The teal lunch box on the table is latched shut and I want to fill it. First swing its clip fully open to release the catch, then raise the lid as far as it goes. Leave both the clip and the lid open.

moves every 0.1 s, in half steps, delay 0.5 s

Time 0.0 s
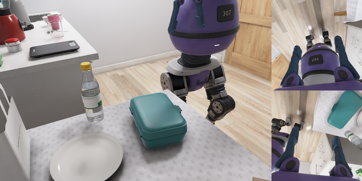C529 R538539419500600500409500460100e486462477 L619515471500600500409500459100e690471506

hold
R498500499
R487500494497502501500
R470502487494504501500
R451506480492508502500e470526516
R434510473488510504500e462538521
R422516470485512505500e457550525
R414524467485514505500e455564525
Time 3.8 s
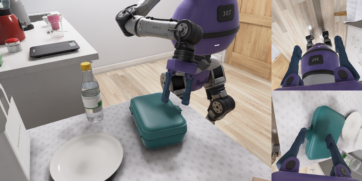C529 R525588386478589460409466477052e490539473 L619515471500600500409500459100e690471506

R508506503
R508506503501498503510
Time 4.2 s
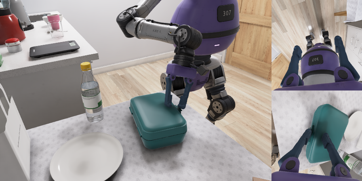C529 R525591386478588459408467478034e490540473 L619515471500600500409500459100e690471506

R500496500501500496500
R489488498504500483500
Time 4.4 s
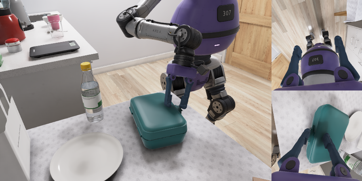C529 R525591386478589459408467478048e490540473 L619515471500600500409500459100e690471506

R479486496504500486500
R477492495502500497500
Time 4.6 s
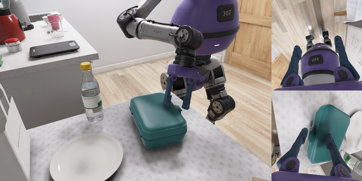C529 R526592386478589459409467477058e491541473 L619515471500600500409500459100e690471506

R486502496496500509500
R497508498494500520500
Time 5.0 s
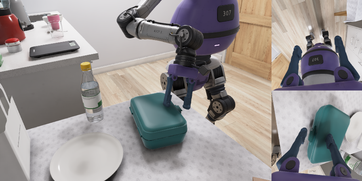C529 R526591386480589460408469477058e490540474 L619515471500600500409500459100e690471506

R518524505495500530500
R516526505493502536500
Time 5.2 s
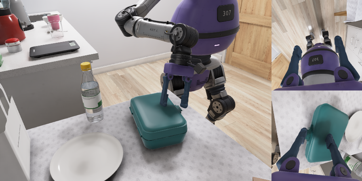C529 R523590385482590460407471477058e489539474 L619515471500600500409500459100e690471506

R515514503490500537500
R515508503491500535500
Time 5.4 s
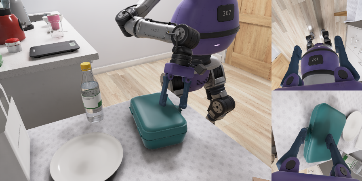C529 R523590385476587458410464477058e490539474 L619515471500600500409500459100e690471506

R511510502491500535500
R506510502491500532500
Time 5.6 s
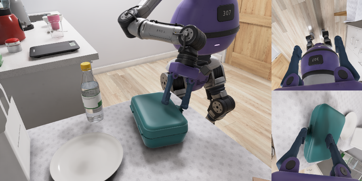C529 R525590386468584456413456478058e492541472 L619515471500600500409500459100e690471506

R503510502494500524500
R503506499496500517500
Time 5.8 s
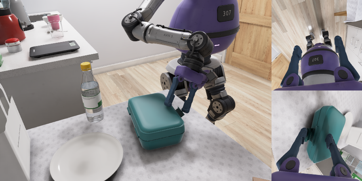C529 R527594386457578454420444480058e497544471 L619515471500600500409500459100e690471506

hold
hold
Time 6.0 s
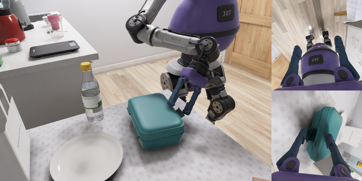C529 R528594387447570452428433482058e501547470 L619515471500600500409500459100e690471506

hold
hold
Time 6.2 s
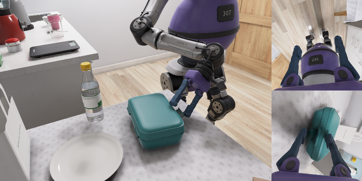C529 R529596387439561449437424484058e505549469 L619515471500600500409500459100e690471506

R507492507
R511482512501500496500
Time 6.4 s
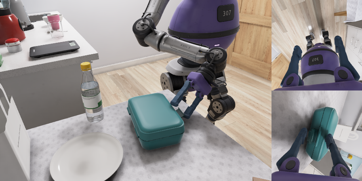C529 R529596387435556448442420486058e507550468 L619515471500600500409500459100e690471506

R503472507502500489500
R487466498504500486500
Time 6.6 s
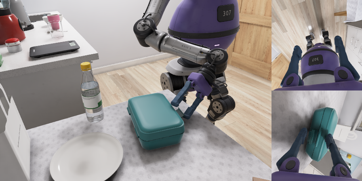C529 R529596387435555448443419486058e507550468 L619515471500600500409500459100e690471506

R471472493505500482500
R465484491505500482500
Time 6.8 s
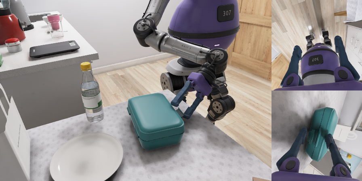C529 R530596387435555448443419486058e507550468 L619515471500600500409500459100e690471506

R474498492504500483500
R486512496503500488500e482488505
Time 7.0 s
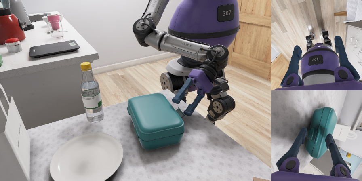C529 R531594388436557448441421485058e506549468 L619515471500600500409500459100e690471506

R497518501502500494500
R508518503
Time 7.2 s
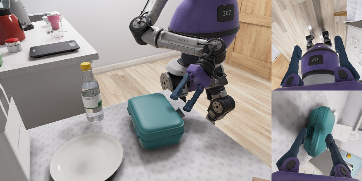C529 R529590388440562449436425484058e503547469 L619515471500600500409500459100e690471506

R512520503498500506500
R511518502497500515500
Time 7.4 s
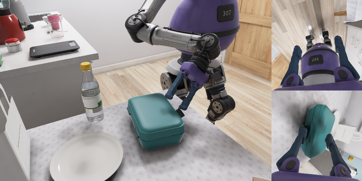C529 R525589387444567451431430483058e499545470 L619515471500600500409500459100e690471506

R506514502495500518500
R504512501494500520500
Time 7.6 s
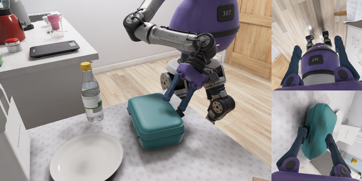C529 R524590386447569451428432482058e497544470 L619515471500600500409500459100e690471506

R502510501495500518500
R502506501497500515500
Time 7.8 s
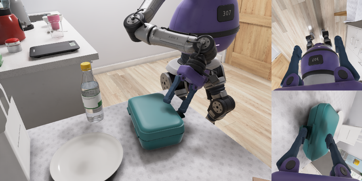C529 R525592387447569451429432482058e497544470 L619515471500600500409500459100e690471506

R500502500499500509500
hold
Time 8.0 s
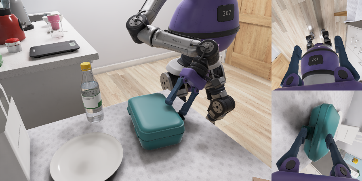C529 R526594387442565450433428483058e500546470 L619515471500600500409500459100e690471506

R500500500
hold
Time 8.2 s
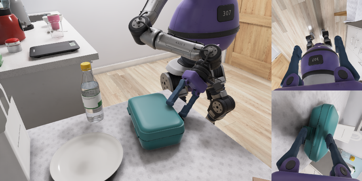C529 R526596387438559449439422485058e502548469 L619515471500600500409500459100e690471506

R500498500499500502500
R496488499497500508500
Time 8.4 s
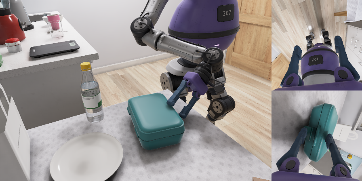C529 R526596387435556449443419485058e504548469 L619515471500600500409500459100e690471506

R494478498496500514500
R488478497496500517500
R486484496497500512500
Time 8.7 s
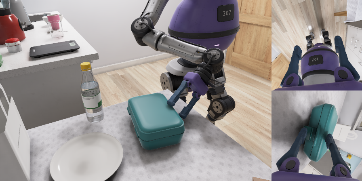C529 R526596387435555448443419485058e504549469 L619515471500600500409500459100e690471506

R486492496498500506500
R488496497
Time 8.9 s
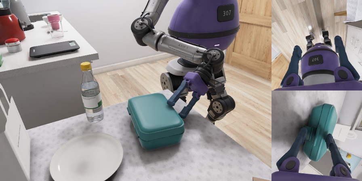C529 R526596387434554448444418486058e505549469 L619515471500600500409500459100e690471506

R493488500501502503500
R497478501502506504500
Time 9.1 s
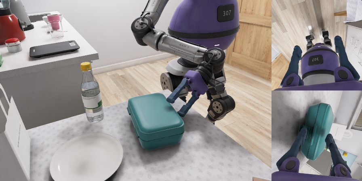C529 R525593387431549447449415487058e505548468 L619515471500600500409500459100e690471506

R498460499504508505500
R494446498504510505500
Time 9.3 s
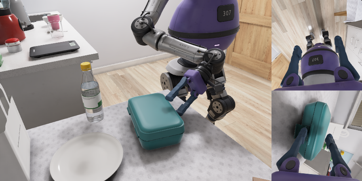C529 R524591386429546447452413488058e505548468 L619515471500600500409500459100e690471506

R485434497504514508500
R477426495506516509500
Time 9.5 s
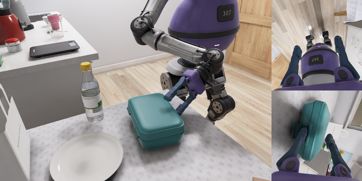C529 R522591386429546447453412488058e504547468 L619515471500600500409500459100e690471506

R465422491508518510500
R453424488507520512500e498464477
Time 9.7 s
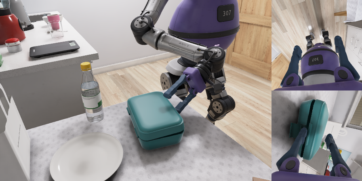C529 R522588386426545449454412488058e504547467 L619515471500600500409500459100e690471506

R444434487506520509500
R441446488506518506500
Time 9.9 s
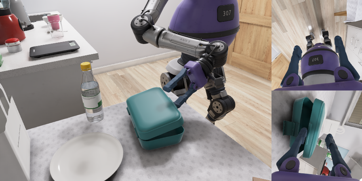C529 R521581386423544453456411489058e505545466 L619515471500600500409500459100e690471506

R443460491505514503500
R444472494506512499500
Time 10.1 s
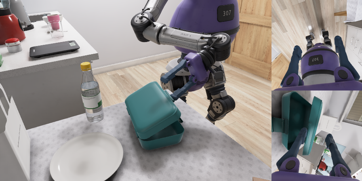C529 R518573385419542459458410489058e505543464 L619515471500600500409500459100e690471506

R443484491507508486500
R441496488507502471500
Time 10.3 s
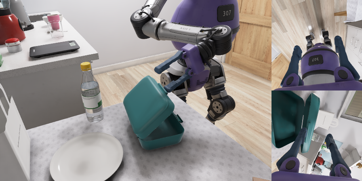C529 R513564384415540467461408490058e505539461 L619515471500600500409500459100e690471506

R439500487506500466500
R439500487508500467500
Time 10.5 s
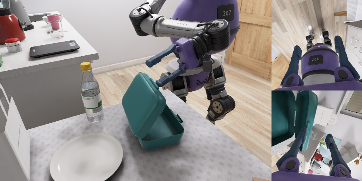C529 R506559382412539473462408490058e504536460 L619515471500600500409500459100e690471506

R442504486508498469500
R447508486507498471500
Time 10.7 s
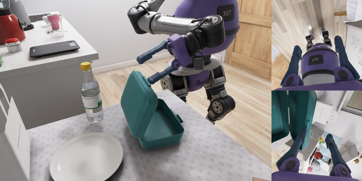C529 R500557382412542478460409490058e503534460 L619515471500600500409500459100e690471506

R450512489506500476500
R459512490505500482500
